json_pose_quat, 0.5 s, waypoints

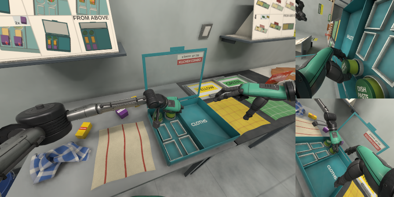R 421 -328 210, 16 20 -97, 63 74 25, 96, tips 15 -12 123, 23 106 124, 6 106 125, -10 40 66, -21 39 60. L 535 -137 64, 51 -11 -85, 5 99 -10, 47, tips 15 -16 124, 24 -76 125, 6 -80 125, -10 -42 56, -22 -41 52. Base. Head 0 33. Camera 150 0 491, 76 0 -65, 0 -100 0
{"right": {"position": [0.421, -0.328, 0.210], "rotation": [0.042, 0.341, 0.931, 0.121], "gripper": 0.096, "thumb": [0.015, -0.012, 0.123], "index": [0.023, 0.106, 0.124], "middle": [0.006, 0.106, 0.125], "ring": [-0.010, 0.040, 0.066], "little": [-0.021, 0.039, 0.060]}, "left": {"position": [0.535, -0.137, 0.064], "rotation": [0.268, 0.011, 0.962, -0.053], "gripper": 0.047, "thumb": [0.015, -0.016, 0.124], "index": [0.024, -0.076, 0.125], "middle": [0.006, -0.080, 0.125], "ring": [-0.010, -0.042, 0.056], "little": [-0.022, -0.041, 0.052]}, "base": [0.000, 0.000, 0.000], "head": [0.002, 0.575]}

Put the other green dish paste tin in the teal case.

{"right": {"position": [0.421, -0.327, 0.210]}, "left": {"position": [0.535, -0.137, 0.058], "rotation": [0.271, 0.011, 0.961, -0.052], "gripper": 0.032, "thumb": [0.016, -0.039, 0.119], "index": [0.023, -0.065, 0.124], "middle": [0.006, -0.068, 0.123], "little": [-0.021, -0.040, 0.052]}}
